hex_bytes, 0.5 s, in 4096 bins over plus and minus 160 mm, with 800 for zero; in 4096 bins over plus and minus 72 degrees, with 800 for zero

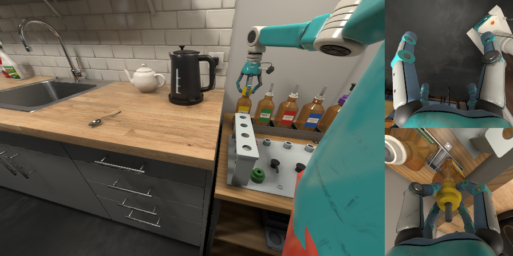R 259 207 643, 0 100 0, -96 0 28, 37, tips 0 -25 123, 24 0 122, 0 25 122, -26 0 122. L -530 124 -26, 0 100 0, 68 0 73, 126, tips 0 73 123, 73 0 123, 0 -73 123, -73 0 123. Base. Head -47 33. Camera 415, 0 54 84, 100 0 0

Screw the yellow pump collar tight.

7FF7FD8067FD809E34D268007E780E8257F38257F382681A7DA7F3827800800800800800800000800800800800800800800800800800800800800800800800800
